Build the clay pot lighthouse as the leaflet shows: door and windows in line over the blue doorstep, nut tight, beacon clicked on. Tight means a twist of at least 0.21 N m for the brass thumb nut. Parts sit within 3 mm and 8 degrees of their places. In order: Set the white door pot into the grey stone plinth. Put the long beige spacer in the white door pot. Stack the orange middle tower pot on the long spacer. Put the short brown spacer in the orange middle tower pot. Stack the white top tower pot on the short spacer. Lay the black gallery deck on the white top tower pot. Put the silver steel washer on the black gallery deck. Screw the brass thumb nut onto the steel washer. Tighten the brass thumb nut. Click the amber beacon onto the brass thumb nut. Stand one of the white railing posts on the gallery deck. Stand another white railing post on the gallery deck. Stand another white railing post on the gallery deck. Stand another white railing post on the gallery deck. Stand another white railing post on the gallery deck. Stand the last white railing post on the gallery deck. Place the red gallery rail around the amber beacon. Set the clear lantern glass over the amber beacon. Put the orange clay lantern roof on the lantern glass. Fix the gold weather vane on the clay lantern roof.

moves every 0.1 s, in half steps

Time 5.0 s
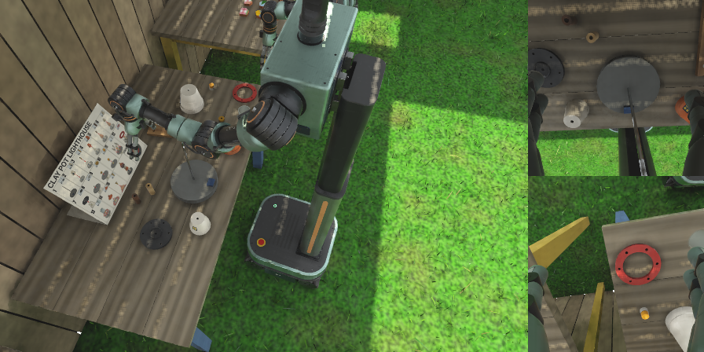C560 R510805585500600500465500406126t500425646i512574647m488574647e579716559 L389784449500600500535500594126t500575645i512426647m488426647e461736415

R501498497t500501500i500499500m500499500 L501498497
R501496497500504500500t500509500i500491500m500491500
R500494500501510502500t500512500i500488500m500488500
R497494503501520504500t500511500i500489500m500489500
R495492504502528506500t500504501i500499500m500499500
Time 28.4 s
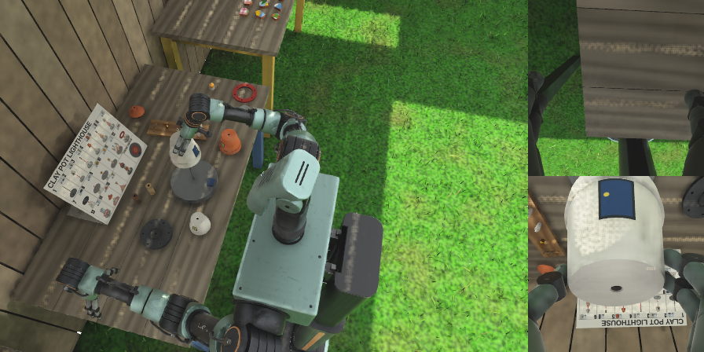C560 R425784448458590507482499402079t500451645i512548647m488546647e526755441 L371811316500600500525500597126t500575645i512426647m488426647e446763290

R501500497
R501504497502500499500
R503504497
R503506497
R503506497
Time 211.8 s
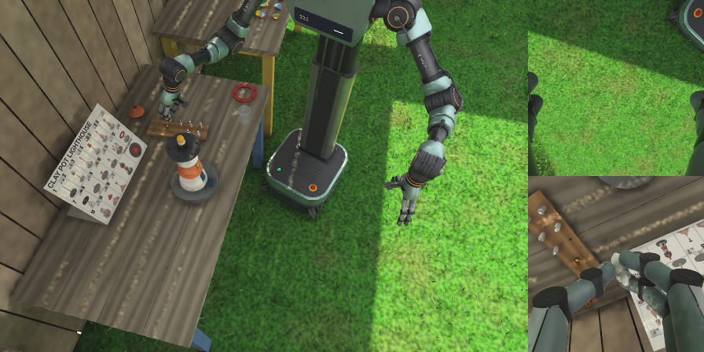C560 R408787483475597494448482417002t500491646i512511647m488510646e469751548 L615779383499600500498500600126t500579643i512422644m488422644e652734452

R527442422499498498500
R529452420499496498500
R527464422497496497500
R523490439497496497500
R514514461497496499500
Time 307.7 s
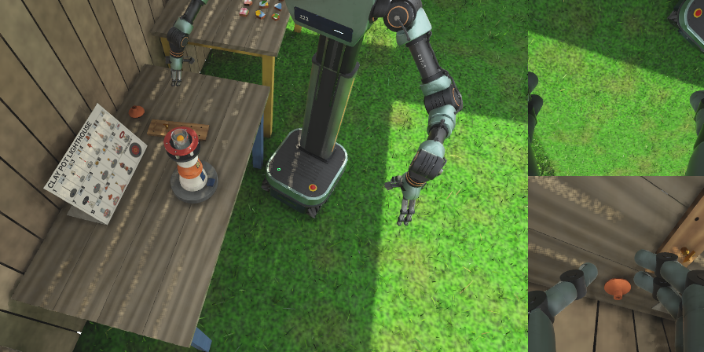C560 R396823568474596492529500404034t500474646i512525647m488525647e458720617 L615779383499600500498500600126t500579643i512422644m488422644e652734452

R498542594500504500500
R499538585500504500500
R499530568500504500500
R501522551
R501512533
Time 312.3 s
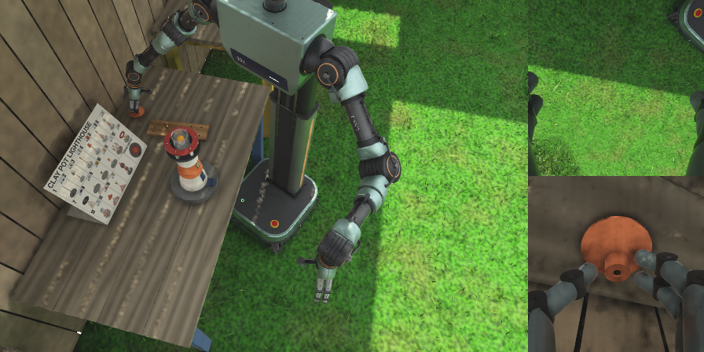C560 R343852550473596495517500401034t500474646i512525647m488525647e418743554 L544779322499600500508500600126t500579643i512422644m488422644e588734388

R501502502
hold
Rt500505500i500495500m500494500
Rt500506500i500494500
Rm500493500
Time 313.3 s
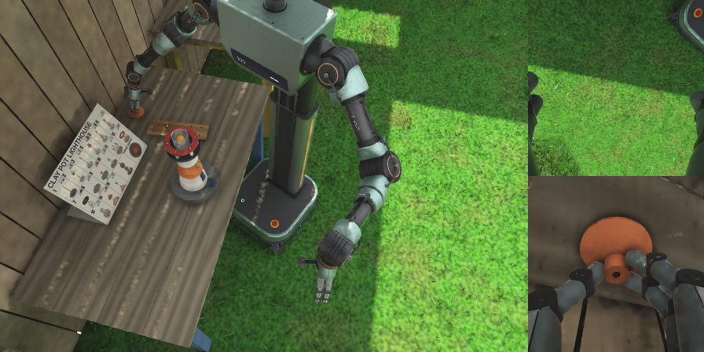C560 R343853550473596496517500401017t500481646i512516647m488514648e418744554 L544779322499600500508500600126t500579643i512422644m488422644e588734388

Ri500493499
Ri500493499 L501498502
Rt500507498i500496498m500494498
Rt500513496i500492497m500491497
R501498502t500517494i500489495m500488496
R501484502i500488495
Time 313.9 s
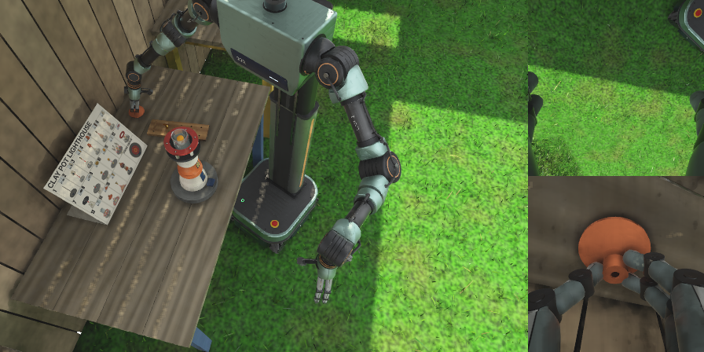C560 R343853550473596496517500401014t500482646i512515647m488512647e418744554 L544779322499600500508500600126t500579643i512422644m488422644e588734388

R501470502
R501468502m500487495
R503474501
R502484499
hold
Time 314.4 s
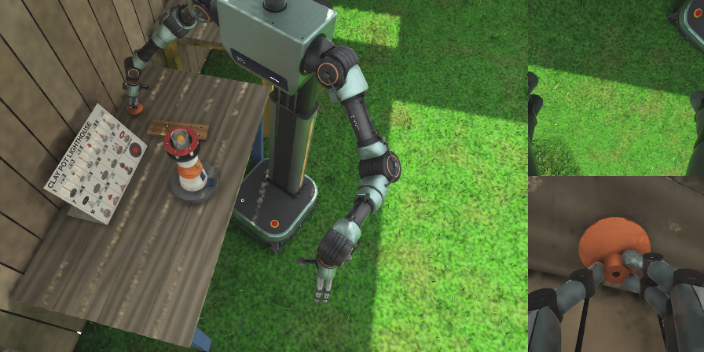C560 R343847550473596496517501401013t500483646i512513646m488512647e419739561 L544779322499600500508500600126t500579643i512422644m488422644e588734388

hold
hold
hold
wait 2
R504498499
hold
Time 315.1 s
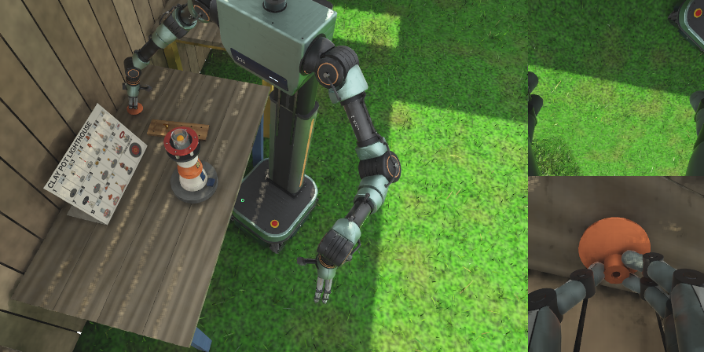C560 R343847550473596496517500401013t500483646i512513646m488512647e419739561 L544779322499600500508500600126t500579643i512422644m488422644e588734388

hold
hold
R504482505499498496500
R508464506501494491500
R511444500503488486500
R514432493505482483500
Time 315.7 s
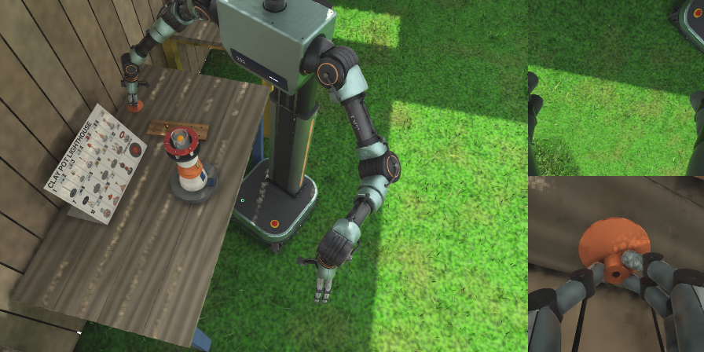C560 R344840550479598495521500402013t500483646i512513646m488512647e417733566 L544779322499600500508500600126t500579643i512422644m488422644e588734388

R513428476505476483500
R513432459505472483500
R509440443503472486500
R506450439503474490500
R503460444502480495500
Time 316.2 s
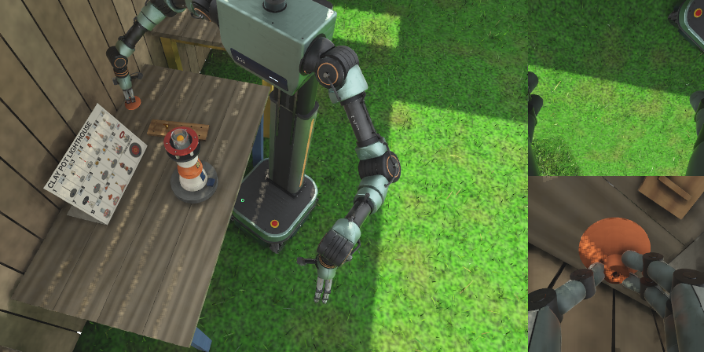C560 R347824538492600496544500410013t500483646i512513646m488512647e410720569 L544779322499600500508500600126t500579643i512422644m488422644e588734388

R502470453502486495500
R504480469501490497500
R504488482499494498500t500514494i500490497
R504494492
hold
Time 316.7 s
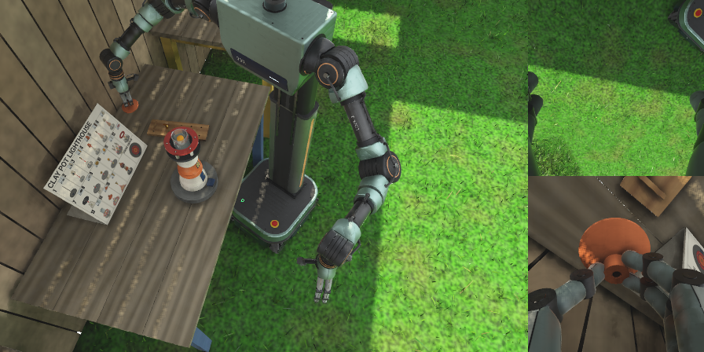C560 R347820530495600497551500414013t500483646i512513647m488512647e409721568 L544779322499600500508500600126t500579643i512422644m488422644e588734388

hold
B498503502
B491512506
R504494501 B482525513
B474536519
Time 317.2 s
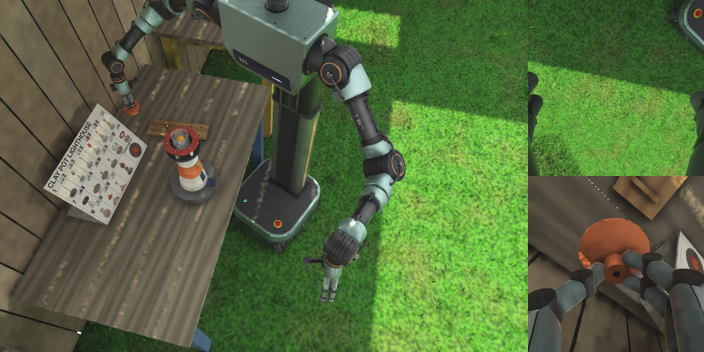C560 R351821527496600496553499415013t500483646i512513647m488512647e414720565 L552779323500600500506500600126t500579643i512422644m488422644e597734389

B469543522
B467546523
R503496501501500502500 B468544523
B474537520
B481527515
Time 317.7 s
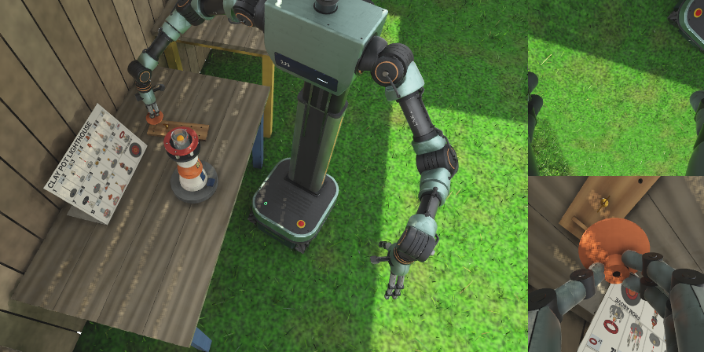C560 R380819511494600497560501420013t500483646i512513647m488512647e437721555 L598780325498600500498500600126t500579643i512422644m488422644e633734395

B490514508
hold
hold
hold
hold
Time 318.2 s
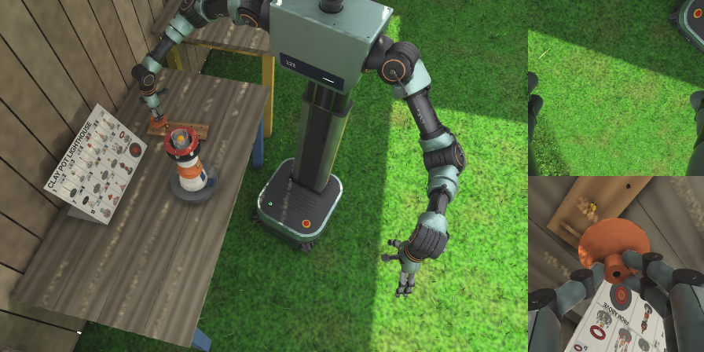C560 R382820509495600496561500421013t500483646i512513647m488512647e440721554 L602779326499600500497500600126t500579643i512422644m488422644e639735396

hold
hold
hold
hold
hold
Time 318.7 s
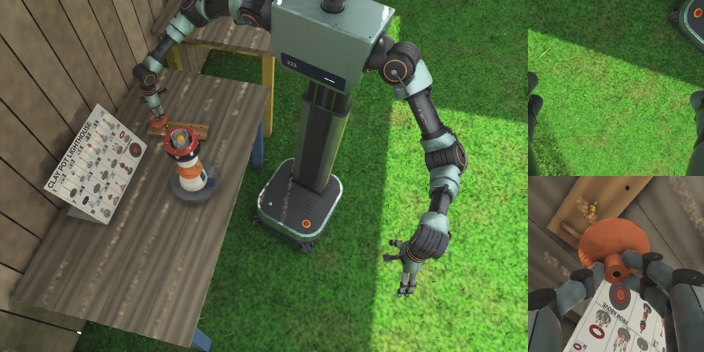C560 R383820509495600496561500421013t500483646i512513647m488512647e440721554 L604779326499600500497500600126t500579643i512422644m488422644e639734396

hold
R500492483498498501500
R500486460499494503500
R497478433497490503500
R497470414497488503500
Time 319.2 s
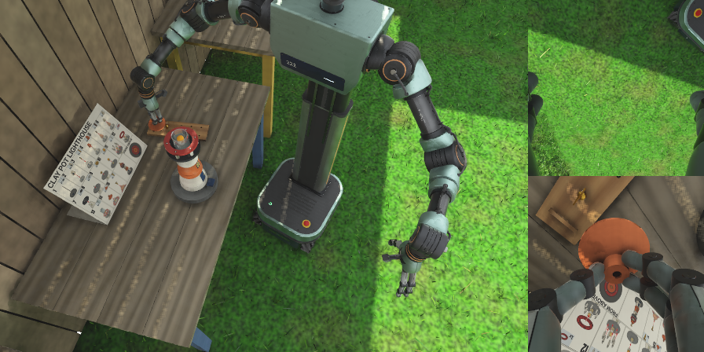C560 R382818503494600495563500423013t500483646i512513647m488512647e440725551 L603779326499600500497500600126t500579643i512422644m488422644e639734396

R498454405497488503500
R501440408497488503500
R506426417494490502500
R512418428496494501500
R515410435496496501500
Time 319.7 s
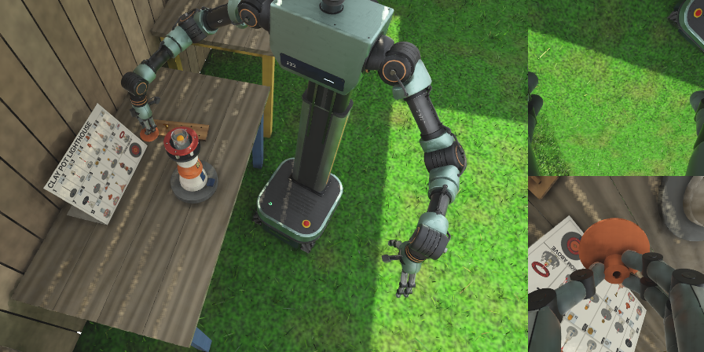C560 R382802477493599491571499430013t500483646i512513647m488512647e438729542 L603779326499600500497500600126t500579643i512422644m488422644e639734396

R518406438496496501500
R523408445
R526406448498498501500
R534406452
R541406455496500501500
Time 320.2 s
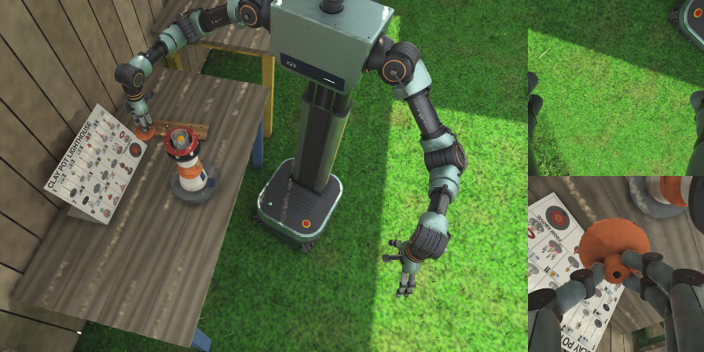C560 R388776461491599489573499432013t500483646i512513647m488512647e433727536 L603779326499600500497500600126t500579643i512422644m488422644e639734396

R553410460496500501500
R564416464496500501500
R580428467494500502500
R591444476494500502500
R598464484494502502500
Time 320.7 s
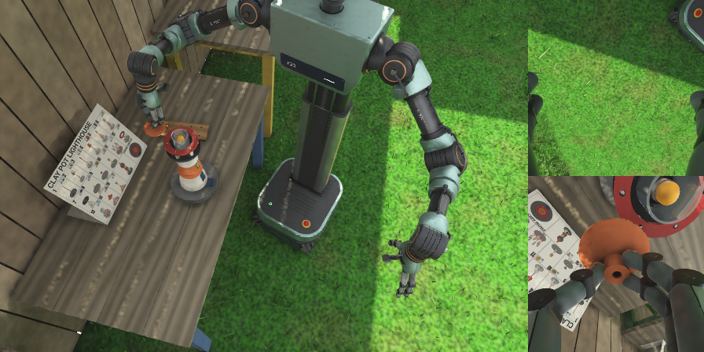C560 R406756451489598485573498431013t500483646i512513647m488512647e432727532 L603779326499600500497500600126t500579643i512422644m488422644e639734396

R599482492493502505500
R582506498493502505500
R558526501492502503500
R529530503
R508522504
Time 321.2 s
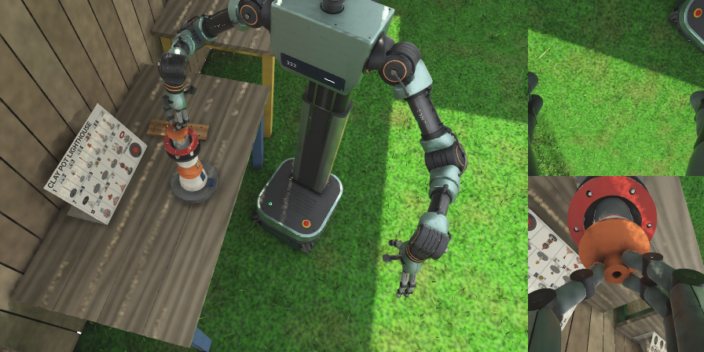C560 R425759449485597480571497430013t500483646i512513647m488512647e437733534 L603779326499600500497500600126t500579643i512422644m488422644e639734396

R501512502
hold
hold
hold
hold
hold
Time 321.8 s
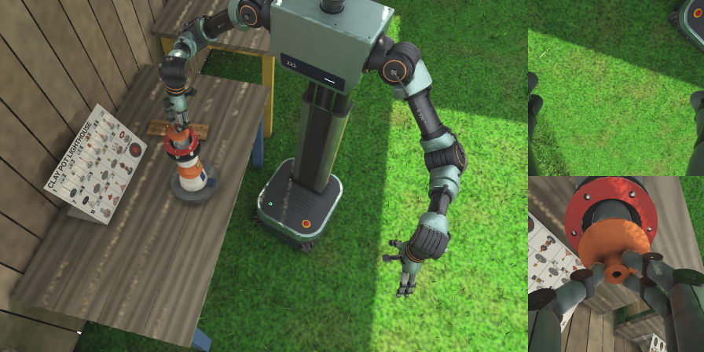C560 R425761449485597480572496430013t500483646i512513647m488512647e438734534 L603779326499600500497500600126t500579643i512422644m488422644e639734396

R499498504
hold
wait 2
R499500503
R499504503501500497500
R499508503502500493500
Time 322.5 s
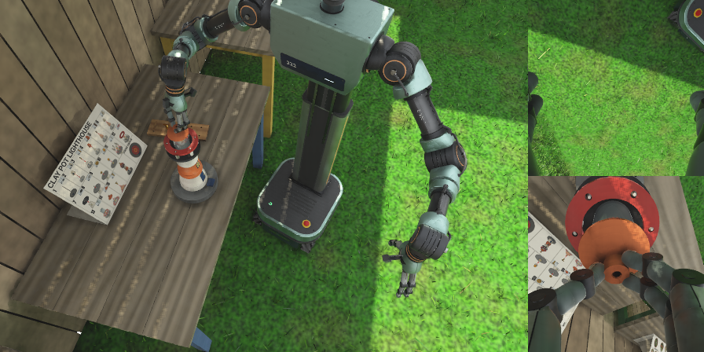C560 R424761449486597480572496430013t500483646i512513647m488512647e438734534 L603779326499600500497500600126t500579643i512422644m488422644e639734396

R499508503
R501508504
R501510504
R501508504
R501504504
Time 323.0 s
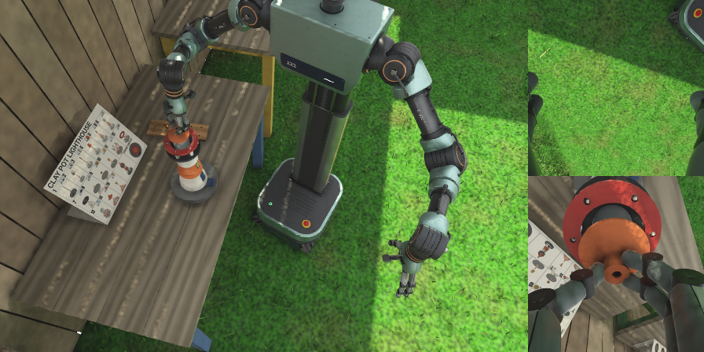C560 R424764449488597481571495430013t500483646i512513647m488512647e439735535 L603779326499600500497500600126t500579643i512422644m488422644e639734396

hold
R501498502
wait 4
Rt500512495i500491496m500489495
Rt500505498i500496498m500495498
Rt500499500i500501500m500501500
Rt500498500i500502500m500502500
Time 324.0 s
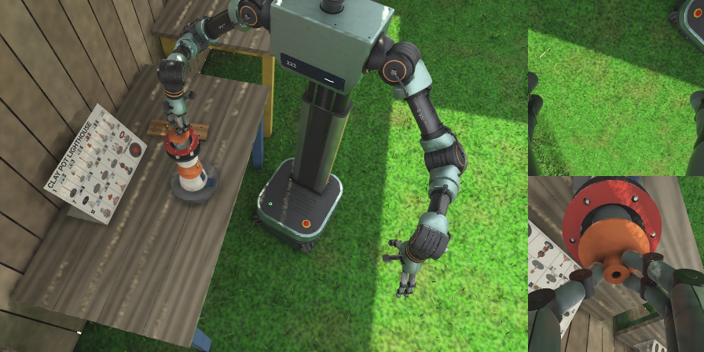C560 R424765449488597481571495430015t500481646i512514647m488513647e439736535 L603779326499600500497500600126t500579643i512422644m488422644e639734396

Rt500497500i500503500m500503500
Rt500496500i500504500m500504500
Rt500492500i500511500m500512500
Rt500495500i500509500m500510500
Ri500506500
Rm500502500
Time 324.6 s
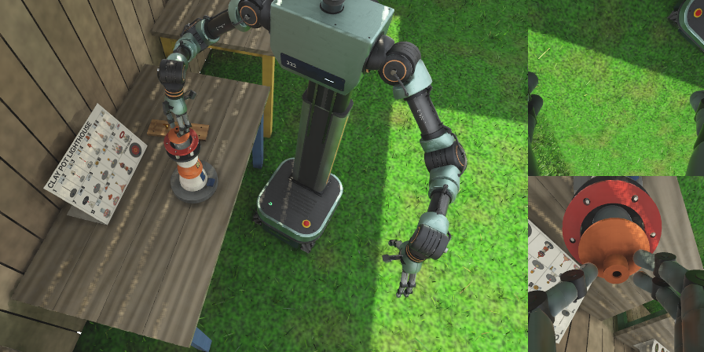C560 R424765449488597481571495430033t500474646i512524647m488524647e439736535 L603779326499600500497500600126t500579643i512422644m488422644e639734396

hold
R501484504
R501464504t500503500i500496500m500496500
R503444503502502499500t500503499i500497499m500497499
R508438506503506497500t500507498i500494498m500494498
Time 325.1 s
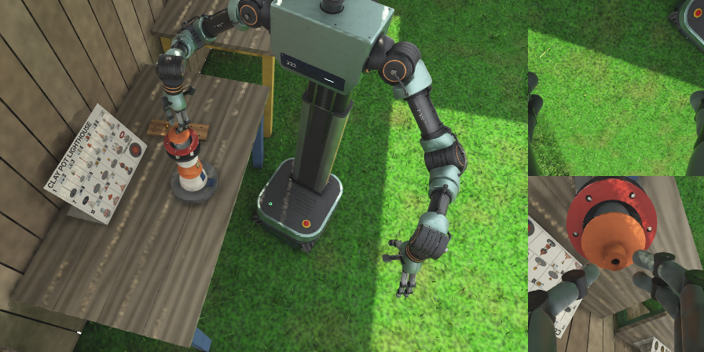C560 R424760449488597481571495430031t500475646i512523647m488523647e436733533 L603779326499600500497500600126t500579643i512422644m488422644e639734396

R532474518507510489500t500502500i500499500m500498500
R558524537510514486500t500505499i500496499m500496499
R570558547510516486500t500499501i500500501m500500501
R566572548506516487500t500502500i500498500m500498500
R560580549504516488500t500500501i500500501m500500501
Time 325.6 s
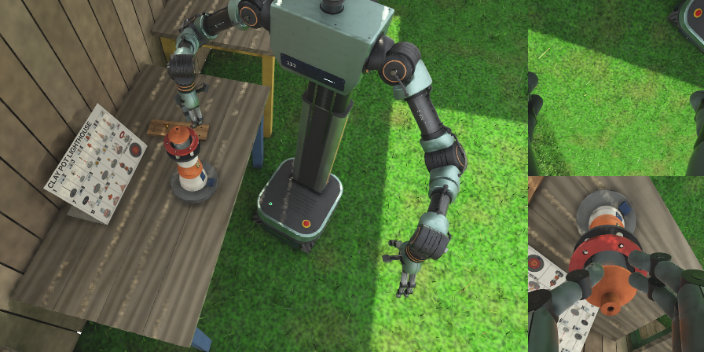C560 R439764457497599489561493421023t500480645i512520646m488519647e439732539 L603779326499600500497500600126t500579643i512422644m488422644e639734396

R551586548503516490500t500504499i500497499m500497499
R537588544502516493500t500499500i500500501m500501500
R527592546501516496500t500499500i500500501m500501500
R509598548499518496500i500501501m500501501
R490596548497520499500
